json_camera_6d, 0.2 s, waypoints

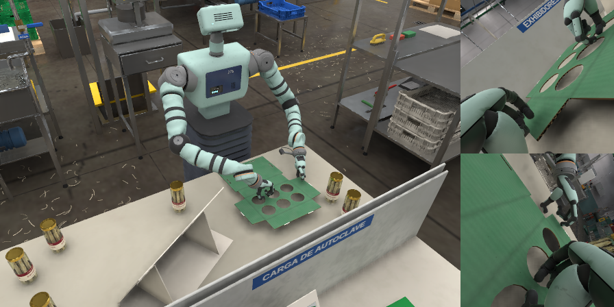R 158 192 1491, 14 87 47, 87 -34 36, 6, tips 14 25 90, 15 51 92, 5 36 57. L 322 123 1592, 4 99 14, -7 -13 99, 31, tips 13 -9 91, 13 -70 92, 5 -36 62. Base. Camera 1088, 0 -79 -61
{"right": {"position": [0.158, 0.192, 1.491], "rotation": [-0.478, -0.356, 0.803, 0.867, -0.340, 0.365], "gripper": 0.006, "thumb": [0.014, 0.025, 0.090], "index": [0.015, 0.051, 0.092], "middle": [0.005, 0.036, 0.057]}, "left": {"position": [0.322, 0.123, 1.592], "rotation": [-0.997, 0.052, -0.065, -0.072, -0.134, 0.988], "gripper": 0.031, "thumb": [0.013, -0.009, 0.091], "index": [0.013, -0.070, 0.092], "middle": [0.005, -0.036, 0.062]}, "base": [0.000, 0.000, 0.000]}

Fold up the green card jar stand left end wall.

{"right": {"position": [0.158, 0.189, 1.489], "rotation": [-0.477, -0.357, 0.803, 0.866, -0.346, 0.360], "gripper": 0.002, "thumb": [0.014, 0.027, 0.089], "index": [0.015, 0.049, 0.090], "middle": [0.005, 0.036, 0.057]}, "left": {"position": [0.323, 0.123, 1.592], "rotation": [-0.997, 0.052, -0.065, -0.071, -0.135, 0.988], "gripper": 0.032, "thumb": [0.013, -0.009, 0.091], "index": [0.013, -0.070, 0.092], "middle": [0.005, -0.036, 0.062]}, "base": [0.000, 0.000, 0.000]}
